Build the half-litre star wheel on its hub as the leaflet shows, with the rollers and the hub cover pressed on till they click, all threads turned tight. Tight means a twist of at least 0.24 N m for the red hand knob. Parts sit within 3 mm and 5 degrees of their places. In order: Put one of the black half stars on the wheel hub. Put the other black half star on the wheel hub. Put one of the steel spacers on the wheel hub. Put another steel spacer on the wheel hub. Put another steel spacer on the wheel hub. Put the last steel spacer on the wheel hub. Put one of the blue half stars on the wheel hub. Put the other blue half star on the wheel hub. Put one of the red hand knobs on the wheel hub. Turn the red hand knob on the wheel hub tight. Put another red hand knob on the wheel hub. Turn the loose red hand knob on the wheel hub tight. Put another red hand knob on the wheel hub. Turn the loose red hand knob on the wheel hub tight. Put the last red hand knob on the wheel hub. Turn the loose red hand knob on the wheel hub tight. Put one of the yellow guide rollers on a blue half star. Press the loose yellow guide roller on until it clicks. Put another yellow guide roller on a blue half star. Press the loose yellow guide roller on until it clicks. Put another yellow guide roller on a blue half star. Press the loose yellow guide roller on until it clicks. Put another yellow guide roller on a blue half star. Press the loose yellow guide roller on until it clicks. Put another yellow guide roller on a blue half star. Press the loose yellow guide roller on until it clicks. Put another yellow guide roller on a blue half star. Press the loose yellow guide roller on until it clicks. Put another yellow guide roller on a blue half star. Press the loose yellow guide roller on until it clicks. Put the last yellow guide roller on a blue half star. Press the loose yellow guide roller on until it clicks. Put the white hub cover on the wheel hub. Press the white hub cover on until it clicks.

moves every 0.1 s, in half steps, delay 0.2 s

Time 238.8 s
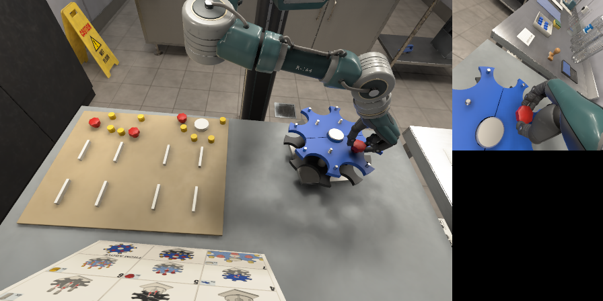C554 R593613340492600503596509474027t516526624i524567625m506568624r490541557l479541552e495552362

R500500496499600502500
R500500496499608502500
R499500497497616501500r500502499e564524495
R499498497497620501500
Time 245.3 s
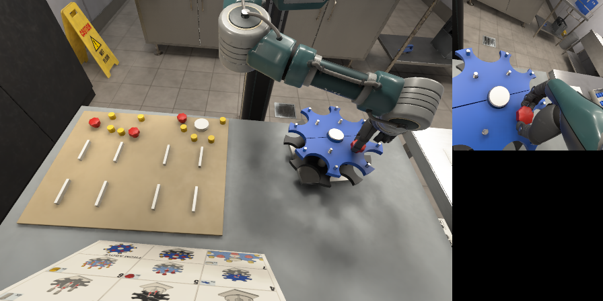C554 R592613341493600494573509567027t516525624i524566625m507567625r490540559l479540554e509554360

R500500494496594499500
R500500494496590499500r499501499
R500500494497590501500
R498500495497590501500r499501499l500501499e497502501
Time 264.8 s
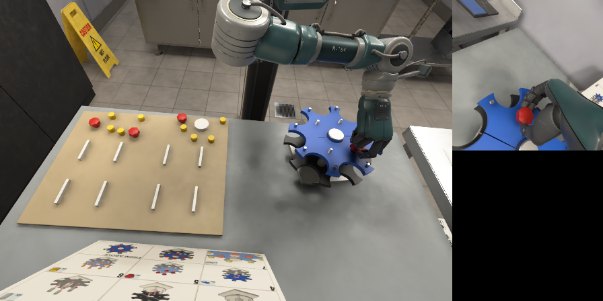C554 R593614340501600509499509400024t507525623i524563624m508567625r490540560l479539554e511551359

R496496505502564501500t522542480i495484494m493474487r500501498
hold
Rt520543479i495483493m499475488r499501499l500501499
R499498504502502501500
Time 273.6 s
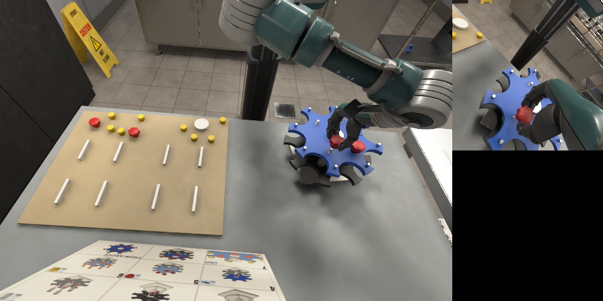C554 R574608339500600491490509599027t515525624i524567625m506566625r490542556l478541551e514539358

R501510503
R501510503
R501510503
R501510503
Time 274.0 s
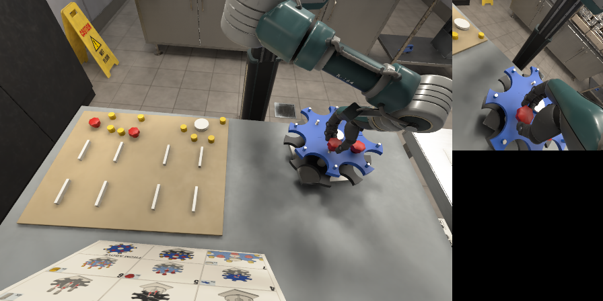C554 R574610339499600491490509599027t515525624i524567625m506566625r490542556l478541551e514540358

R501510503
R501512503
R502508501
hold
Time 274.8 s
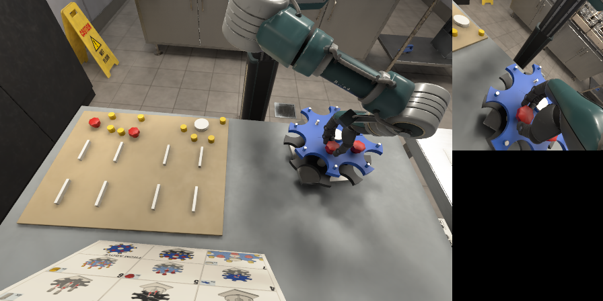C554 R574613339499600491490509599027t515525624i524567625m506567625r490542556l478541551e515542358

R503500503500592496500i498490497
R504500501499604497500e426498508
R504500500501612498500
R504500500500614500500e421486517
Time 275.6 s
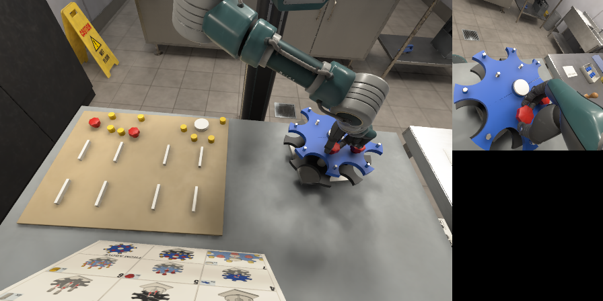C554 R575613339491600496588510546027t514525624i524567625m507567625r490543556l478541551e490540361

R499500497497572501500
R499500497497568501500e499466504
R499500497500564500500e488502504
R498500499500564500500e481534504
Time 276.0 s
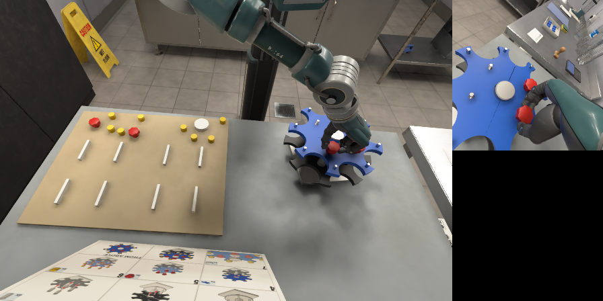C554 R575613339491600502599509487027t515525624i524567625m507567625r490543556l478541551e486528363

R499502497499566502500e484542502
R499500497497578501500
R498500499497590501500t502522494
R498500499497600501500
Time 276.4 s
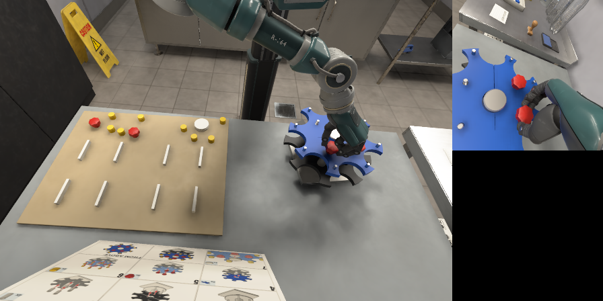C554 R575613339493600506583509445027t515525624i524567625m507567625r490543556l478541551e483531364

R498500499500608500500e552520481
R498500499500614500500
R497500501500616500500
R497500501499616502500e579526483
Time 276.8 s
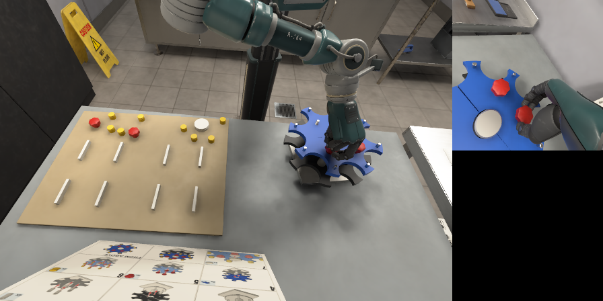C554 R575613339499600509519509402027t516525624i524567625m507566625r490543556l478541551e493538361

R497500503499614502500
R499498504499614502500e571528493
R498500506500614500500e571508495
R498500506500612500500e568486496
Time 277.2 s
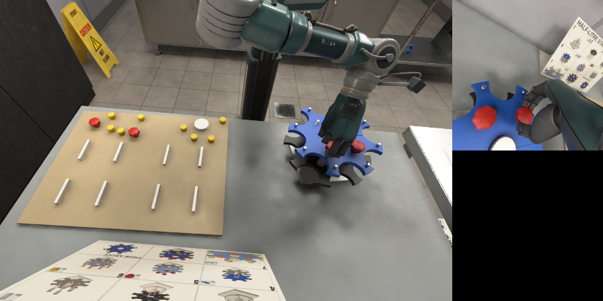C554 R574613338505600508450509414027t515524625i523566625m507566625r490543556l478541551e505543358

R500498506500604500500e556490498
R500498504502576501500e534496500
R500498504502536501500
hold
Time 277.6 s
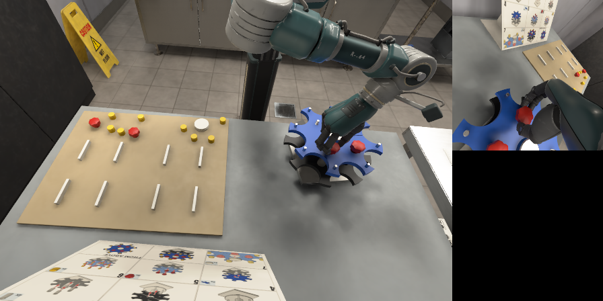C554 R574614338509600501404509474027t514524625i523566625m507566625r490543556l478541551e517543358

hold
R501496503500498500500t502517496i499494498m499492497
R502496501500490500500t501505499i500498499m500498499
R503496499500470500500t500499500i500501500m500501500
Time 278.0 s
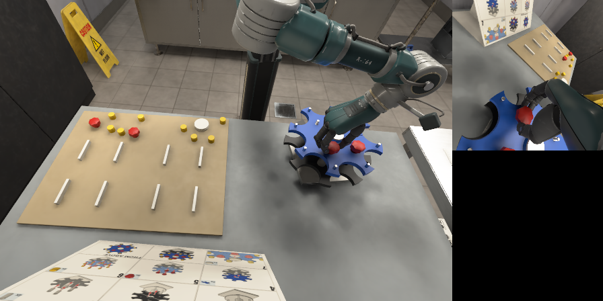C554 R574614339509600501401509490027t514524625i523566625m506566625r490543556l478541551e519543358

R503496499500446500500t500498500i500501500
R503496499500418500500t500498500i500502500m500501500e473468498
R503498499500396500500t500498500i500503500m500502500
R502500501500386500500t499496499i500505500m500506499r500499502l500499501
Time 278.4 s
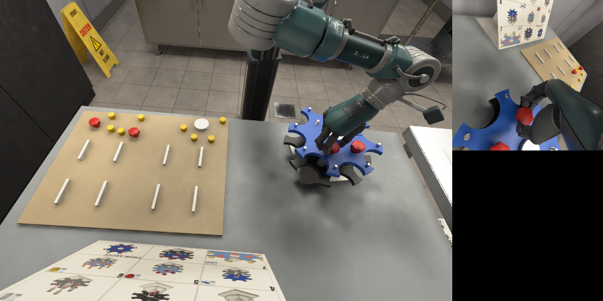C554 R574613338508600503407509463031t515522625i524567625m506568626r490543556l478541551e518541358

R502500501500386500500t500498500r500498503l500499503e436466505
R504500501499384502500r500497504l500499503
R506500502499384502500t500501500m500501500r500499506l501499505
R503502503500384500500i500501501e420482519
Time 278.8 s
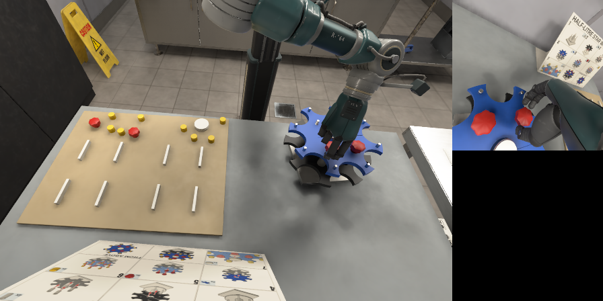C554 R574613338504600508462509408039t515518624i524572625m506573625r490541559l478540553e507534358

R503500503500386500500r500500504l500500503
R503498503500388500500t500501500l500500502e441476520
R505500504502394501500r500500502l500500502e466462515
R503500503502410501500e488456510
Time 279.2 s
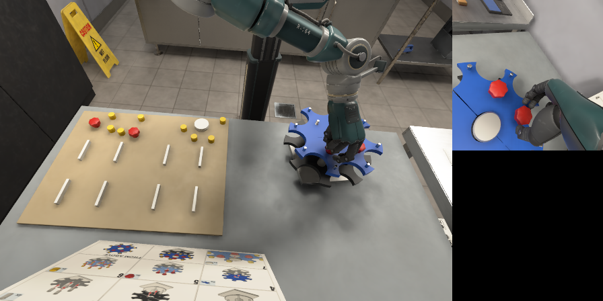C554 R575613338496600508542509410039t515519624i524574626m506574625r490540564l478540558e492529361

R504498501501428498500
R502498501501438498500
R502498501500442500500
R503498503500440500500e481548499
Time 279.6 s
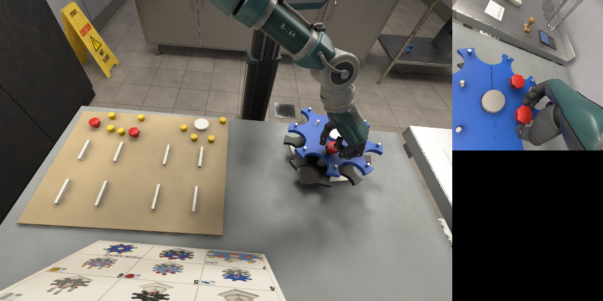C554 R575613339492600505586509450039t515520624i524574626m506574625r490541566l478540559e488522363

R504500506500436500500
R500502506500434500500e478590500
R502498505500426500500e496594499
R502500507500410500500e519598496
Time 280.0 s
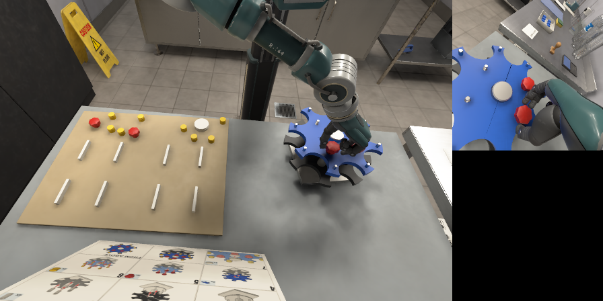C554 R575613338491600501599509491039t515520624i524574626m506574625r490541566l478540559e486528363

R502498507500396500500
R502500505500388500500
R502502507500386500500
R500498504499390502500e584502481
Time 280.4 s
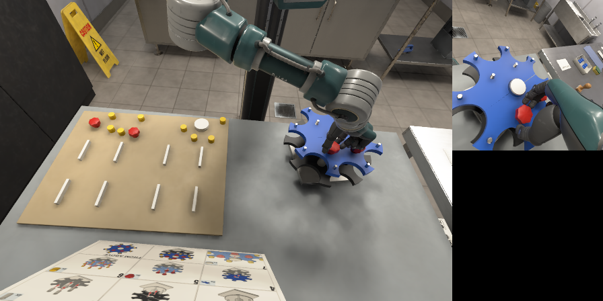C554 R574613339493600495584509553039t515520624i524574626m506574625r490541566l478540559e489545363

R499498504499408502500
R499498502499448502500
R499498502499482502500
hold
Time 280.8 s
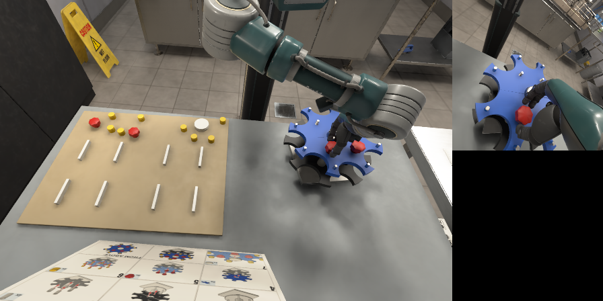C554 R575613339498600492530508595039t515520624i524574626m506574625r490541566l478540559e504547359

hold
hold
Rt500501500i500497500
R503500503498500499500t500505500i500494500m500496501
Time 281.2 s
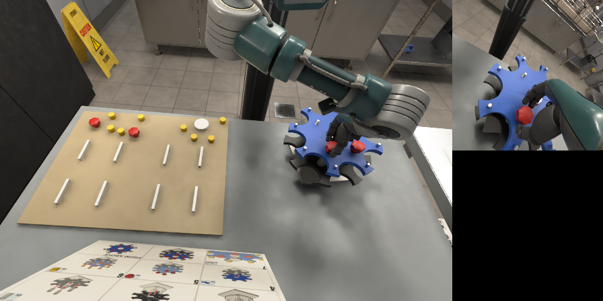C554 R574613339497600492527508596039t515520624i524574626m506574625r490541566l478540559e506547359

Ri500494500
R501498503500502500500t500505500i500493500m500495500
Rt500499500i500498500m500494500
R501500503500506500500m500494500
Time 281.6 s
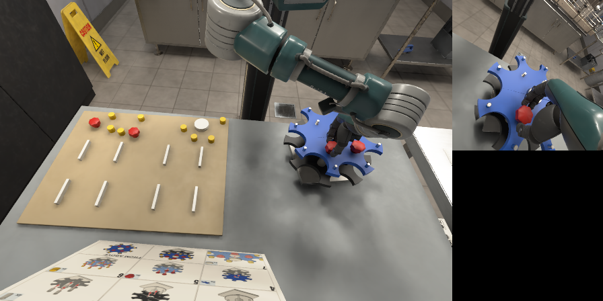C554 R575613339498600491527509596032t515523625i524569626m506570626r490541566l478540559e506547359

R501500503500524500500t500503500i500495499m500499500
R502500501500548500500t501513498i499492498m500497498r500500499l500500499
R502500501498578499500t502522495i498489497m500493496r500500497l500500497e443498510
R503500499498602499500t503522494i498488497m500491496l501500497
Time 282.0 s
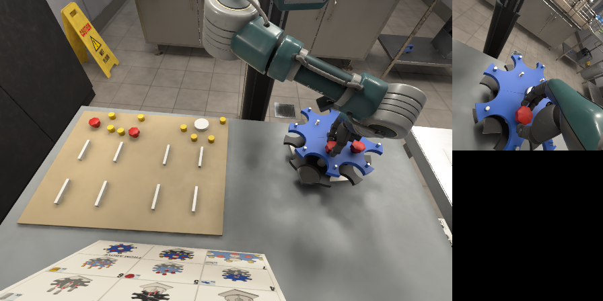C554 R575613339496600492538508592030t514522625i524567626m506567626r490541566l478540559e504548359

R503498499500612500500t504522493i498487496r500500497e422484519
R503498499500612500500t504523493i498486496m499490496r500500497l501501498
R503498499498602499500l500500498e447464516
R503498499498590499500t504522493r500500497l500500498e466456510
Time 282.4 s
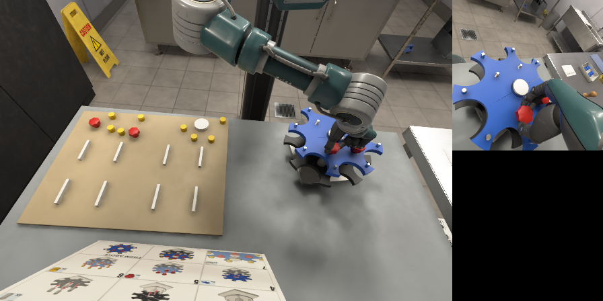C554 R575613339491600497589509545026t514525624i524567626m507567625r490541562l479540556e491546362

R503500499498582499500r500500497l500500498
R501500498498578499500
R501498498500576500500r500501497l500501498
R501500498500578500500
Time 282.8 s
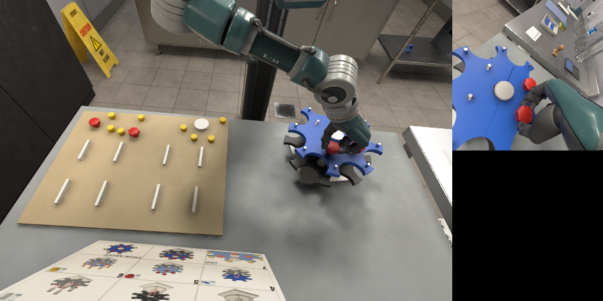C554 R575613339491600502598509483026t515525624i525566626m506567625r490541559l479540553e482538364

R501500498500582500500
R501498498498586499500t503523493m500491497r499501499l500501499
R501500498499594502500e523542492
R501500498499606502500
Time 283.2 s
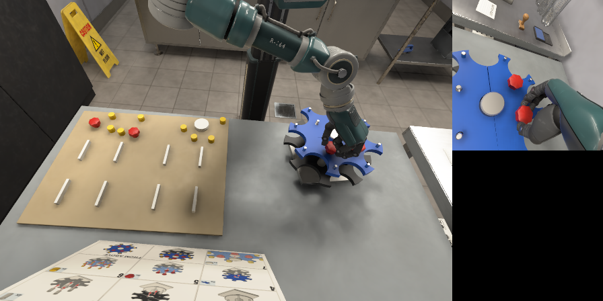C554 R575613339494600507574509434026t515525624i525566626m506566625r491541557l478541552e482536365

R501498498500614500500e561532481
R500498500498616499500
R500498500499614502500e580522481
R499498502499614502500
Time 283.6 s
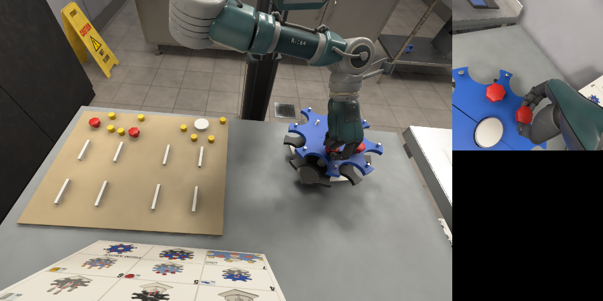C554 R575613338500600510509510401026t514524624i524565626m506566625r490542556l478542551e490544362

R499498502499612502500e581524490
R501498503500606500500e575492490
R501498503502580501500e557474492
R501498503502540501500
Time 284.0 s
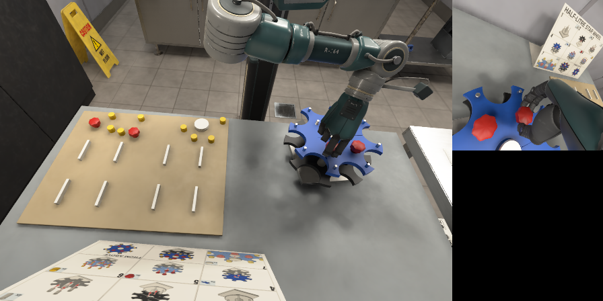C554 R574614338506600506436509424026t513524624i524565626m506566625r490542556l478542551e505549359

R501498503502512501500t507525493r500501499
hold
hold
R504498501500496500500t503513497i499494498m500496498
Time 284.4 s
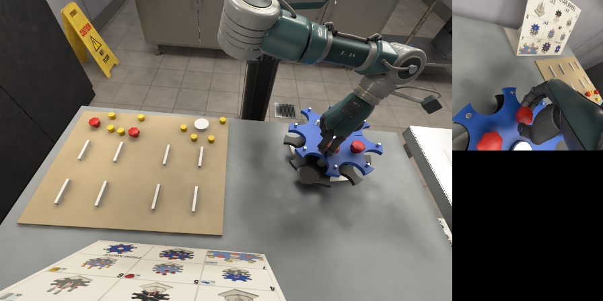C554 R574614338508600505418509444026t513524624i524565626m506566625r490542556l478542551e512546358

R504498501500490500500t499500500i500499500m500500501r500499500
R504498501500470500500t499499500i500501500m500501500
R504498501502444501500t500499500i500501500m500502500e470476499
R504498501502414501500t500499500i500502500
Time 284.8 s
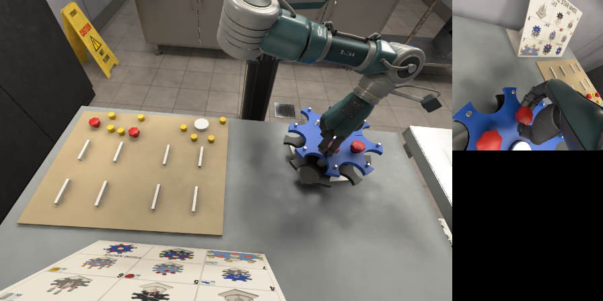C554 R574613338507600504420508440029t513522624i524566626m506567625r490542556l478542551e512546358

R502500501502392501500t500498500i500503500m500502500e433468506
R501500503502380501500t501496500i500507500m500505500r500499502l500499503
R503500503500378500500r500499506e416470517
R503500503500378500500t502499500r500499505l501498506
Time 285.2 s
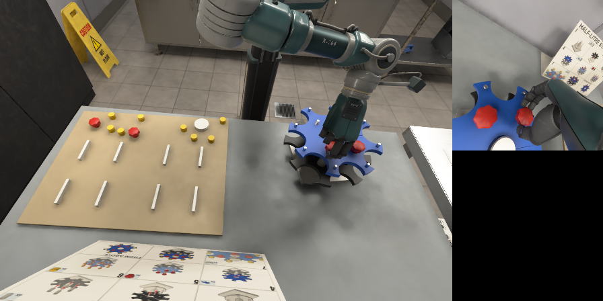C554 R575613338502600509472509404034t513520625i524569626m506569625r490542556l478542551e503541359

R505498504500380500500t501501500i499501499l500499503
R505498504500394500500t501502500r500501504l500500503
R503500503500410500500l500500502
R503500503502418501500
